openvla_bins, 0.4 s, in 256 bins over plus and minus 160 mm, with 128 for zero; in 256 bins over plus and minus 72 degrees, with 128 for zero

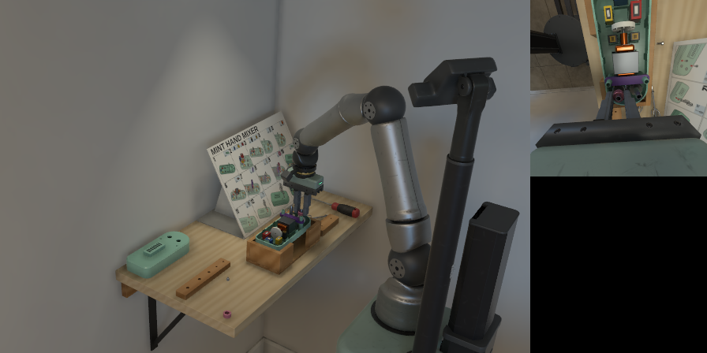R 109 100 1967, -4 90 44, -83 -27 49, 19. Base. Camera 1080, 4 -89 -44

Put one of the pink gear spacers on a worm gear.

128 137 132 128 128 128 0 128 128 128
